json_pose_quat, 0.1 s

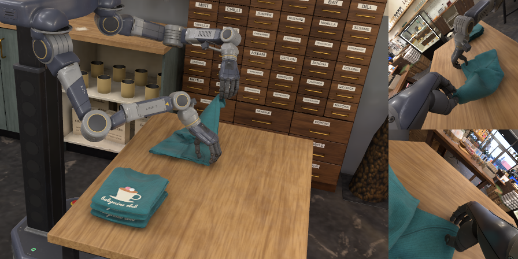R 608 -71 823, 1 1 -100, 100 2 1, 33, tips 15 23 124, 21 71 125, 4 71 125, -13 71 122, -28 74 109. L 598 166 977, 0 -2 -100, -27 96 -1, 0, tips 16 -43 122, 20 -58 125, 4 -54 124, -12 -52 122, -27 -53 109. Base. Camera 884 -1492 1642, -20 87 -44, 96 27 9
{"right": {"position": [0.608, -0.071, 0.823], "rotation": [0.002, 0.701, 0.713, 0.006], "gripper": 0.033, "thumb": [0.015, 0.023, 0.124], "index": [0.021, 0.071, 0.125], "middle": [0.004, 0.071, 0.125], "ring": [-0.013, 0.071, 0.122], "little": [-0.028, 0.074, 0.109]}, "left": {"position": [0.598, 0.166, 0.977], "rotation": [0.002, 0.137, -0.991, 0.008], "gripper": 0.000, "thumb": [0.016, -0.043, 0.122], "index": [0.020, -0.058, 0.125], "middle": [0.004, -0.054, 0.124], "ring": [-0.012, -0.052, 0.122], "little": [-0.027, -0.053, 0.109]}, "base": [0.000, 0.000, 0.000]}

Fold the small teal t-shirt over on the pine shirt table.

{"right": {"position": [0.608, -0.070, 0.821], "ring": [-0.013, 0.072, 0.122]}, "left": {"position": [0.598, 0.167, 0.978], "thumb": [0.018, -0.059, 0.115], "index": [0.020, -0.045, 0.121], "middle": [0.004, -0.051, 0.122], "little": [-0.027, -0.054, 0.109]}}
